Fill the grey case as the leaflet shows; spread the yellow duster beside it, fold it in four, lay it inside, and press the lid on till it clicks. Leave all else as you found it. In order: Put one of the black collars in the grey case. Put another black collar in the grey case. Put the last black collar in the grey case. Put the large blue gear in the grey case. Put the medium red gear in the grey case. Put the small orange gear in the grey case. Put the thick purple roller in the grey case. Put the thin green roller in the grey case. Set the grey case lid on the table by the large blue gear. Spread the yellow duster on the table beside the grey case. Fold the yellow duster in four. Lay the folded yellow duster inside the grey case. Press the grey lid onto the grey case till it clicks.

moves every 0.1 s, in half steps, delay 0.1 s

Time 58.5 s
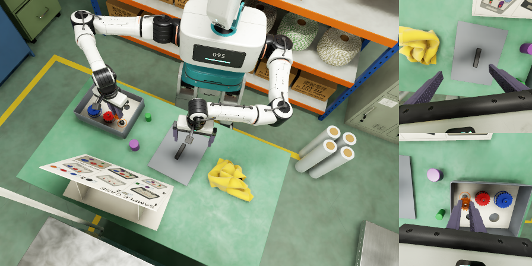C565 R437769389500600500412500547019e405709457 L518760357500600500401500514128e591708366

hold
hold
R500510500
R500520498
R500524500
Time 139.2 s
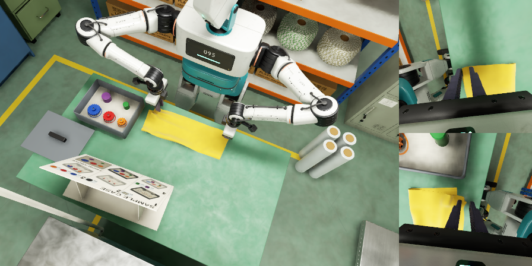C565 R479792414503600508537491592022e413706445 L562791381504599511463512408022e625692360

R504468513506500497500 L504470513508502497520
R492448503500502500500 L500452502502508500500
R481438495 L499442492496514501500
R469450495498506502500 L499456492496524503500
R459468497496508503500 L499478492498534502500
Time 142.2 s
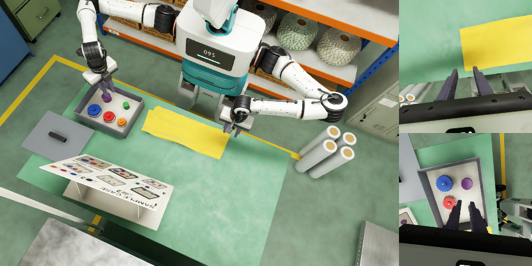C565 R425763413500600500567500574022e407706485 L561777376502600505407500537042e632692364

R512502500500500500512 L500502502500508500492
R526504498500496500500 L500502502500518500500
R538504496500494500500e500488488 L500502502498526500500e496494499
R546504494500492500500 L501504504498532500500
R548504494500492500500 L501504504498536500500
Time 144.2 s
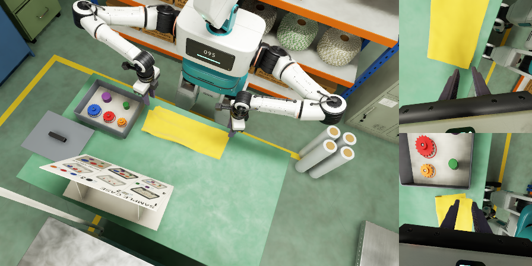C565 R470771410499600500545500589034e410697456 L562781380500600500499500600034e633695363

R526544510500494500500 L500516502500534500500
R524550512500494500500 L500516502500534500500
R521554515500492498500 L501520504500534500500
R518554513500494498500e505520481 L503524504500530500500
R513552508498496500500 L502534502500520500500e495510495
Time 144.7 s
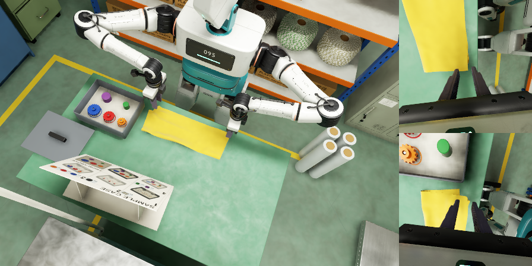C565 R476784414500600500539500592034e411702449 L562786380500600500532500595034e632697362

R507548503 L500540500
R500536502 L500534500500502500500
R498522498 L500522500
R500510500 L500510500
R500508500
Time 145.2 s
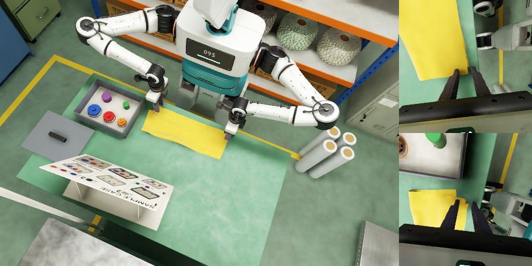C565 R478793414500600499538501592033e412707446 L562793381500600500539500592034e630701360

R500508500502500500466 L500508500500500500466
hold
hold
R500508502504500497500
hold
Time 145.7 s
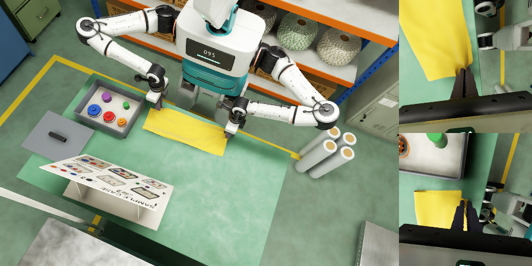C565 R478793414499600498538502592002e412707446 L562793380499600499539502592003e630701361

hold
hold
hold
R496498499 L500498498504498497500
R492484491 L497484494
R486460476500498500500 L491462483500496500500
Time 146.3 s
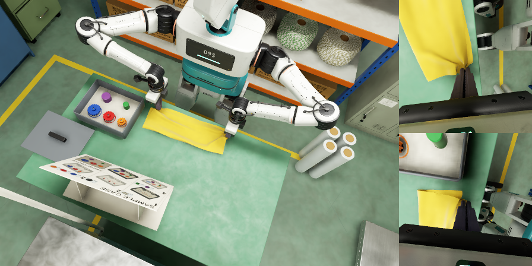C565 R477793414500600500538500593002e412707446 L562793380500600500538500592002e630701361

R480444467500494500500 L486444476498496500500
R475440458500494502500 L480440467500494500500
R471442450500494502500 L477442461500494498500
R468448442500492500500e507472495 L474446456500492498500e484468501
R466452439500492500500 L472450454500492500500e482472499
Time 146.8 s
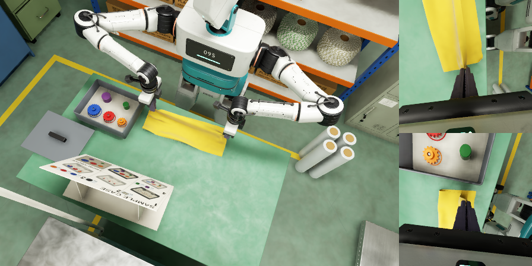C565 R471778402500600500533500594002e412700448 L557778372500600500534500594002e630694362

R466454439500492500500 L472456454500492500500e486476498
R468458444500492502500 L475460458500492500500
R477470457 L483468468500494500500
R484480474 L489480480
R492490487498498500500 L494492489
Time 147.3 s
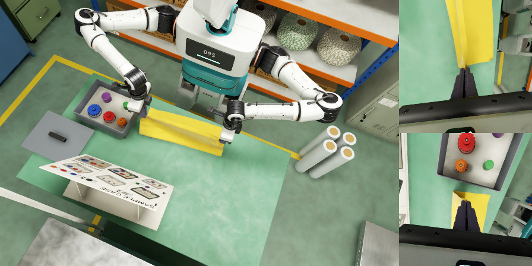C565 R464767388500600500528500596002e415695445 L551767361500600500527500596002e625688361

hold
hold
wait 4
L502502500
hold
hold
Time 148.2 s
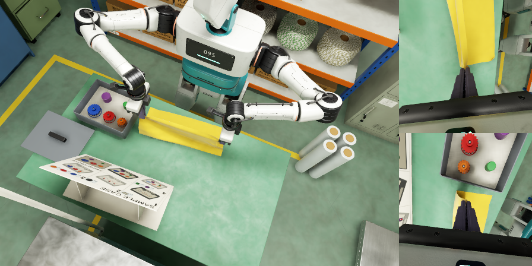C565 R463766387500600499527501596002e415695445 L550767360500600500527500596002e625688361

hold
R502506510 L504504512
R506514521 L508512523
R512526537 L515526540500498500500
R516538550 L519538556504498497500
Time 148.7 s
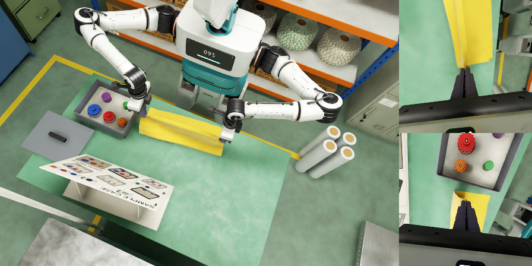C565 R464768390500600499527501596002e414696446 L552769364500600500527500596002e626689361

R515546554502498500500 L520546562506498497500
R515550552 L518550560510500496500e493516493
R514552548 L517552554512500496500e490518491
R511554545 L516552548513500494500e488524488
R510548535 L514548538511500494500e486524488
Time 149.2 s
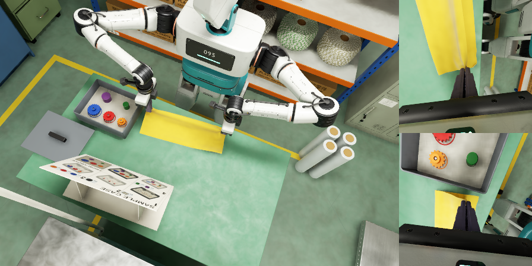C565 R468782404500600500526500597002e411701451 L556782380503600507526492596002e625693360

R508540523 L510542527508500497500e490520491
R505532515 L507532517506500499500
R502526512500500500520 L504526512504500499520
R501514506 L503514506502500498500
hold
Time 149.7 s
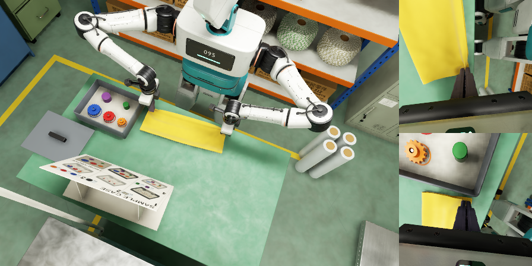C565 R470791410500600500526500597002e410706452 L558792386505599514526485595002e623699358

hold
hold
hold
R500500502
R502500512504500499500 L502500512506500499500
R506498521510500496500 L506498523510500496500
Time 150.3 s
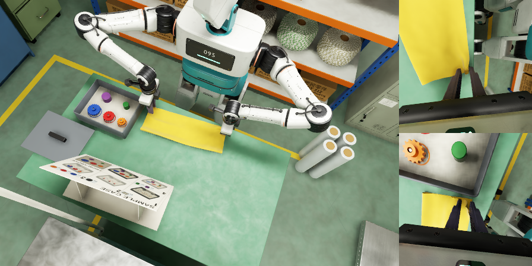C565 R470791410500600500526500597022e410707452 L559792386506599514526485595022e622699357

R508488521510500496500 L506488523510500496500
R505474515508500497500 L505476515506500497500
R501452506502500500500e500470510 L500456502500496500500
R495434495498502500500 L496442490496490501500
R490434491496504501500 L493450481492482501500
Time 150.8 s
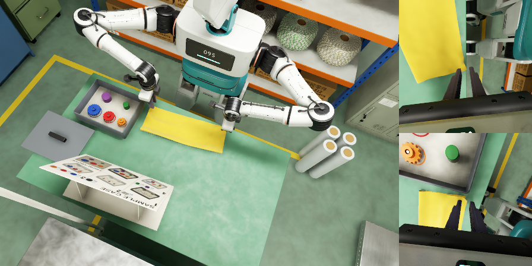C565 R470783414502600505526494596022e410703454 L559784389507598519523480595022e623697358

R487444492496506503500 L490468475490474502500
R485456494496506503500 L490484475490468502500e508480509
R483464495496508503500 L492492477488466500500
R479470495498508502500 L492494479489466498500
R477472496498508500500 L493494481492468499520
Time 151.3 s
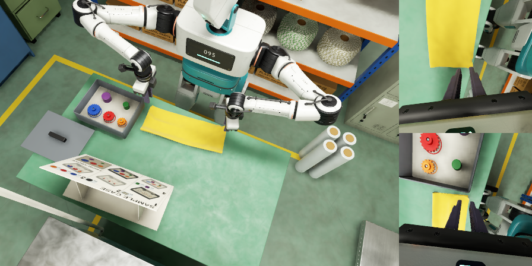C565 R466770412501600501532499595022e409698460 L557778383503599510496490599022e626691361

R473478498498508500500 L495496485492468499500
R470482501498510502500 L496498490494466499500
R462488500498510502500 L497498494496466499500
R458494501500512500500 L499500496498466498500
R456496503500512500500 L500500498498466498500
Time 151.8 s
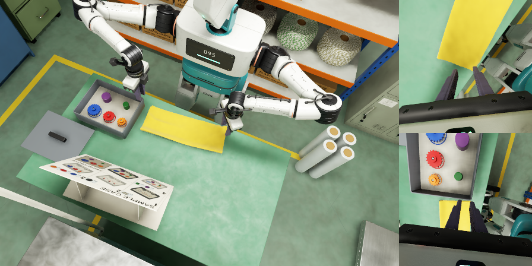C565 R458765411500600500540500591022e408698467 L556777380502600505465496593042e626690361

R456498503500512502500 L500500498498464498500e494490503
R456498503500512502500 L500500500500464498500
R454498504500512500500 L500500500500466498500
R456498503500512500500 L500500500500466498500
R456498503500512500500 L500500500500466498500
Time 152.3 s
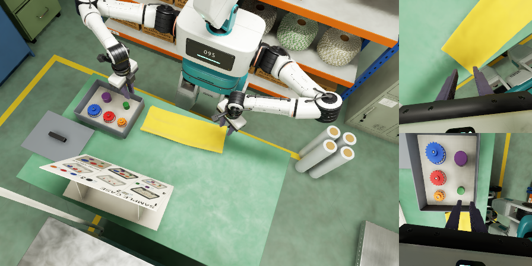C565 R445764412501600500551500586022e407702476 L556777380502600505436498576042e625688362

R454496504500512502500 L500500500500466498500
R454496504500512502500 L500500500500466498500
R456498503500512500500 L500500500500466498500e496490503
R456498503500512500500 L500500500500466498500
R454498504500512502500 L500500502500466498500
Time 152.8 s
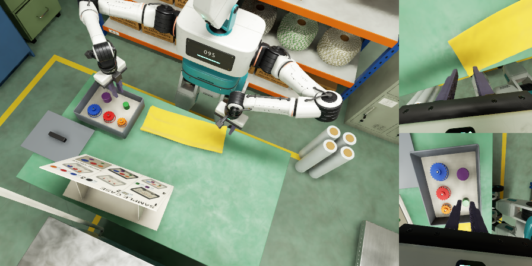C565 R433763413501600500561500580022e407704483 L556777380502600505414499551042e625687362

R456498503500512502500 L500500502500466498500
R464498504500508500500 L500500500500470498500
R472498503500506500500 L500500500500478498500
R484500501 L500500500500488500500
R496500501
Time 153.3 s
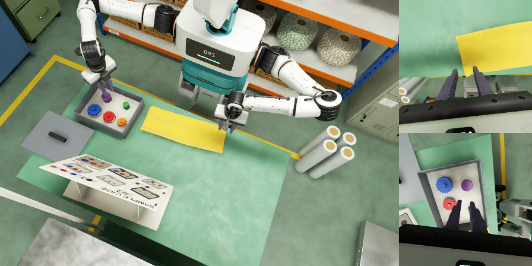C565 R423763414500600500567500574022e407706487 L556777380503600505404501526042e624686362

hold
hold
L499512492498502502500
L495526485497502507500
L494546477498500511500
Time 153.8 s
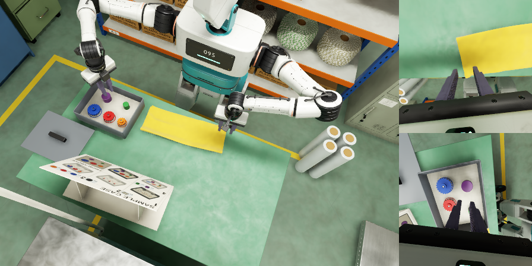C565 R423763414500600500567500574022e408706487 L556779379501600505404500527042e625687362

L491560473496502511500e509530492
L495556483497502507500e499524492
Re500494500 L497544494499500504500e495520493
L500532498
L500522500
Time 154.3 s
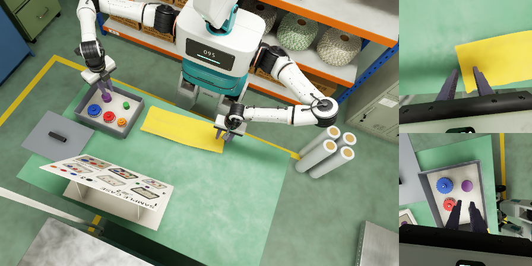C565 R423763414500600500567500574022e408706487 L555792374494600503404494527042e626694360

L500514500
L500508500500500500460
L500508500500500500460
L500508500500500500460
L498506500502500502460
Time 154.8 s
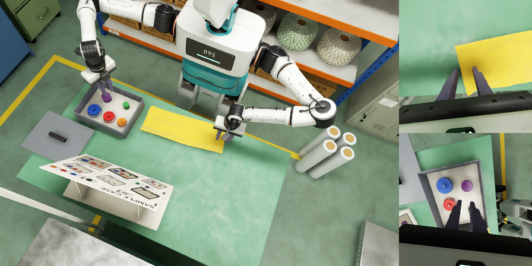C565 R423763414500600500567500574022e408705487 L555794374496600501404496527028e625695359

hold
hold
L502506502500500500500
hold
hold
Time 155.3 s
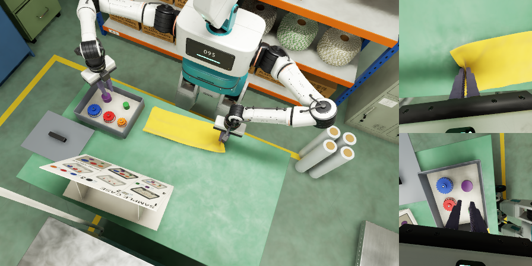C565 R423763414500600500567500574022e408705487 L554794374494600502404494527006e625695359

L498496502500500498500
L492482503499500496500
L481460507499500494500
L469442509497500492500
L456436513
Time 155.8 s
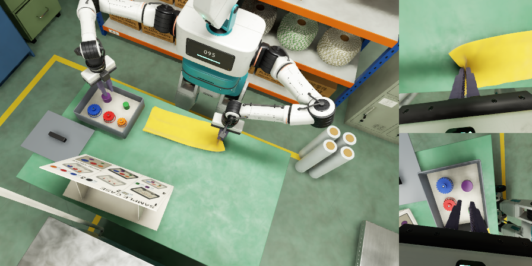C565 R423763414500600500567500574022e408705487 L551788375497600501404497527006e622692359

L444434517e445456501
L438436518502500502500e446458505
L433438521503500504500
L427446522503500504500
L423454523503500504500
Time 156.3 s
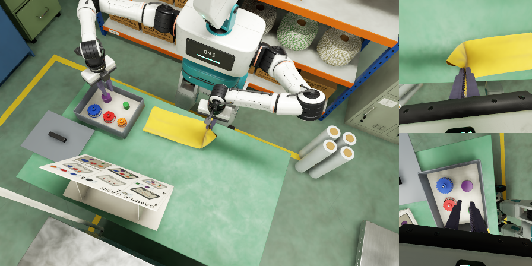C565 R423763414500600500567500574022e408705487 L535770380498600501404498527006e607681359

L417466526503500506500
L413478527501500506500e426488508
L409492527501500506500e421494511
L409502527501500506500e421504511
L413516527503500508500e425512510
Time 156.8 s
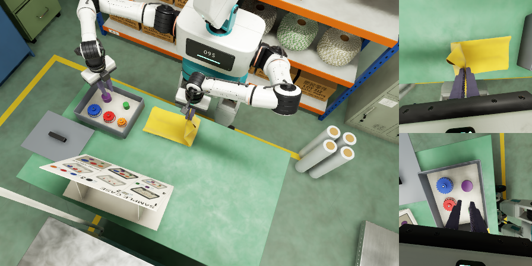C565 R423763414500600500567500574022e408706487 L511763387494600502404494527006e586677360

L417526524
L424538521501500506500
L428546520501500506500
L434552519501500506500
L438554518501500506500
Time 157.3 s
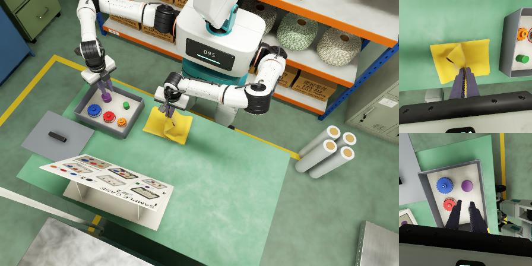C565 R423763414500600500567500574022e408705487 L489773393490599505404489527006e565683364

L446552515e448532519
L455550511501500504500e458528517
L465544508
L477538506
L485530505
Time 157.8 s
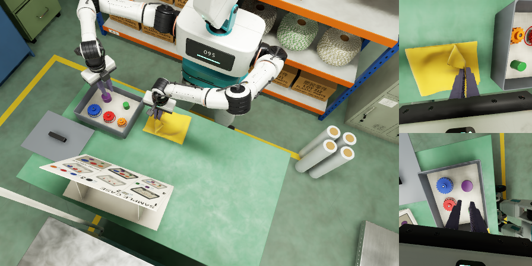C565 R423763414500600500567500574022e408706487 L477786396488599505405487527006e552693368

L488524502498500502518
L494514501500500500500
hold
L500500500
hold
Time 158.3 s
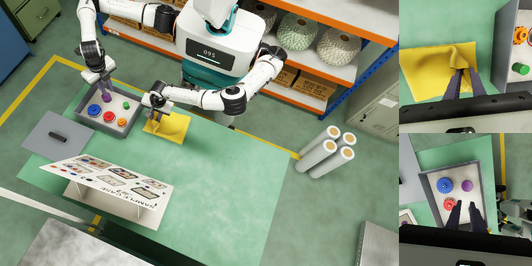C565 R423763414500600500567500574022e408706487 L475790397488599505405487527024e549697369

L490500504
L479500506
L471498509
L471490509
L487472504
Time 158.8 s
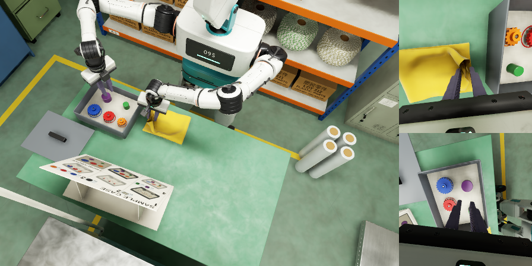C565 R423763414500600500567500574022e408706487 L470790398488599505405487527024e546698371

L506452497
L528440487e530454487
L551438477497500496500e545448480
L572454468497500492500e555458475
R500500500500502500500 L587472459496500490500
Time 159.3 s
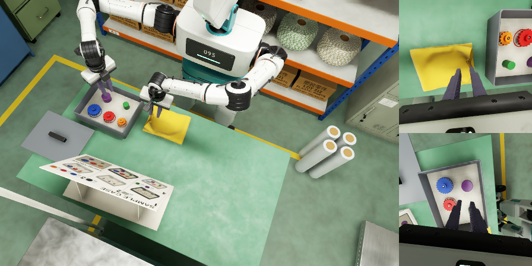C565 R423763414500600500567500574022e408705487 L477776395489599504405488527024e551690369

L596480454496498490500
R506500497500502500500 L598482453496498490500
R517502495500506500500 L595484452498494490500e577476477
R529504491500510500535 L595486452498488490500
R544508487500516500500 L595488452499480492500
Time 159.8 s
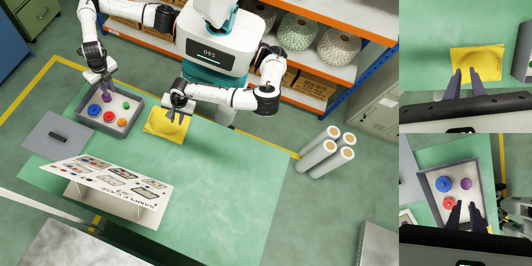C565 R425763413500600500570500571022e407705486 L503771383496600501403496524024e572682362

R558510482500522500500 L593490452499474494500
R572512480500526500500 L589492453499470496500e584486494
R580512479500528500500 L582492456499466496500
R582512478500530500500e502476441 L575494461499464496500
R583514476500532498500e507474434 L573496462500464498500
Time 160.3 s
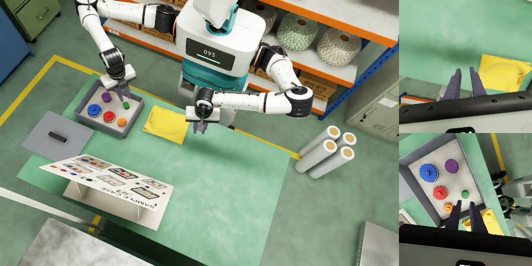C565 R444766408499600500584501554023e407702475 L527768371499600500400499496024e596678359

R583512476500532498500 L571496462500466498500
R583512476500530498500 L571496462500466498500
R581512474500530498500 L569496462500466500500
R581514476500530500500 L569496462500464500500e572506520
R583514476498530500500 L571494462500464498500e567506523
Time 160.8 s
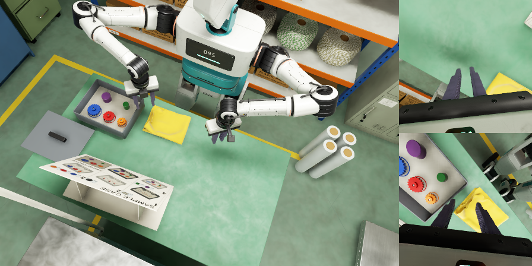C565 R467770402500600500596500527057e411696455 L547767361499600500407499464024e618680362

R583512476498532498500 L571494462500466498500e565512524
R581512476500532498500 L569496462500466498500
R581514476500530498500e550486423 L569496462500464500500e563530524
R583514476500530498500 L571496462500464500500e563540524
R583512476500530500500 L571496462500466498500
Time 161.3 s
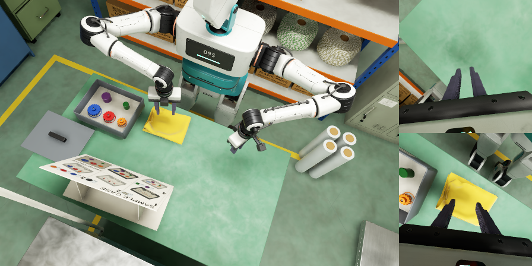C565 R490774396500600500600500498057e423692432 L566765351499600500425499434024e637685369

R580512479500530500500 L567494463500468498500
R572510480498526498500 L560494468500470498500
R554508485498520498500 L545498476500476498500e527528514
R533506490500512498500 L528500485500486498500
R515502495500506498500 L513500492500494500500
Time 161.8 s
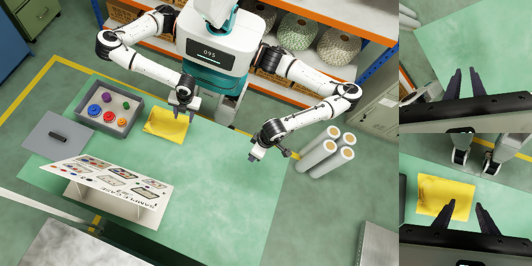C565 R509776391499600500597501474057e439691416 L582764343500600500445500417024e649694376

R504500499 L504498497
hold
L500500500500500498500
hold
R498502498
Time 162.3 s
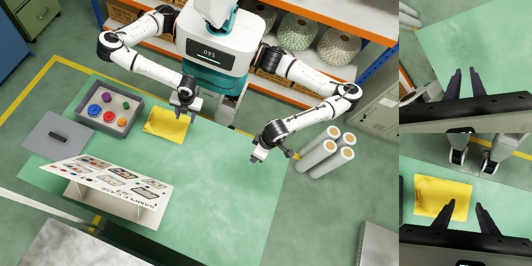C565 R510776391500600500596500473057e441691415 L583764342500600500446500416024e650695376

R497510492501500504500
R496524487501502506500
R494542479504506510500
R492558475506508509500
R493556481503504506500
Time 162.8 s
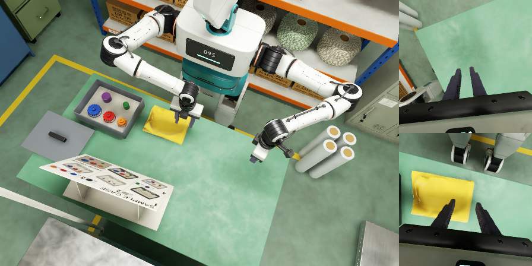C565 R509784387495600502595506470057e444693412 L583764342500600500446500416024e650695376

R497546492
R500534500498500502500
R500524500
R500512500
hold
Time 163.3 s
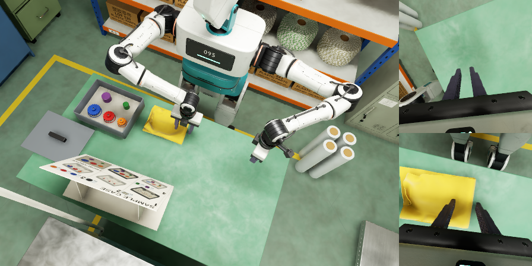C565 R508793385493600503595508469056e447699408 L583764342500600500446500416024e650695376

R500506500500500500460
R500506500500500500460
R498504500500500500460
R498504500502500502460
R498504500502500502490
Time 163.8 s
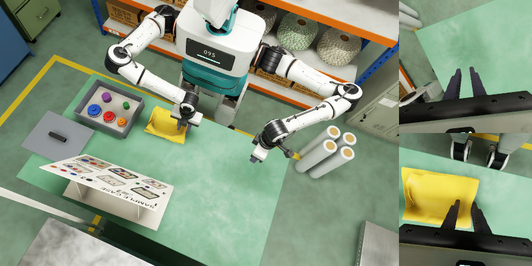C565 R508793385493600502595507469021e447700408 L583764342500600500446500416024e650695376

R500504502500500500491
R500504502500500500491
R500504500500500500492
R500504500500500500492
R500504500500500498494
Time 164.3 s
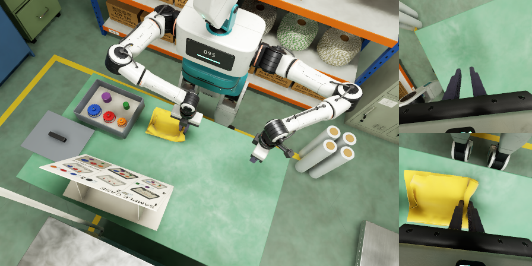C565 R508793385492600503595508469012e447699408 L583764342500600500446500416024e650695376

R500504502500500498494
R500504502502500500494
R500504500502500500500
hold
hold
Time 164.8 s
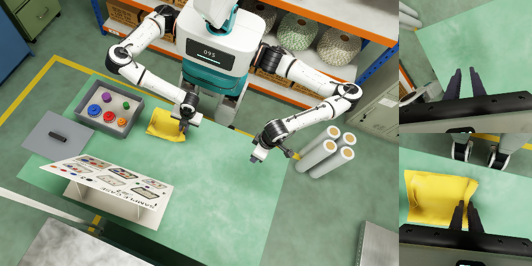C565 R508793385492600503595508469012e447700408 L583764342500600500446500416024e650695376

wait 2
R498494502500500498500
R494480503497500496500
R486458502497500494500
R478436504497500492500e463464534
R472428505497500492500e457458544
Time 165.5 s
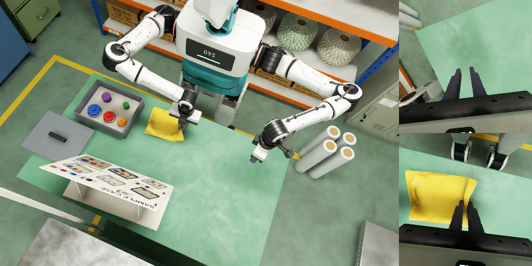C565 R506789386495600501595505469012e444697411 L583764342500600500446500416024e650695376

R464426504497500494500
R452424504
R442424506498500500500
R434424507498500500500
R432426505498500500500
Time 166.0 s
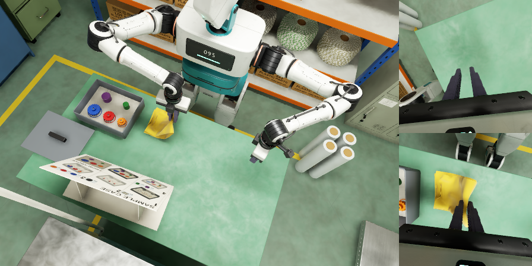C565 R495768386499600498595500469012e431687425 L583764342500600500446500416024e650695376

R432426507496500503500
R435428513497502505500
R444432530496506503500
R453440544494510503500
R458456541494508503500
